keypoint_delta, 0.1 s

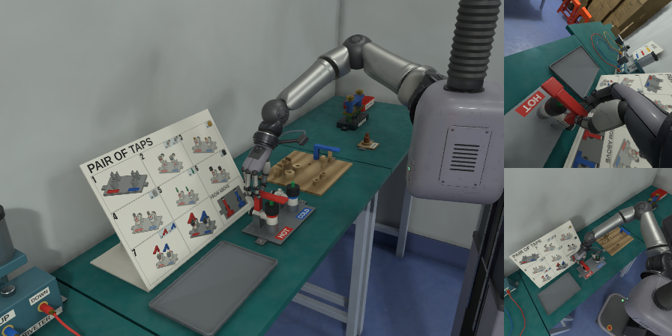R 3 530 963, 1 100 0, -61 1 -80, 12, tips 13 26 104, 21 50 106, 5 52 105, -8 36 47. Base. Camera 639, -1 43 90, 100 3 0

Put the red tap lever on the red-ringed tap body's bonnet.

R500500500493500490507500509t502507498i499496499m500497499r500500500 B500500500
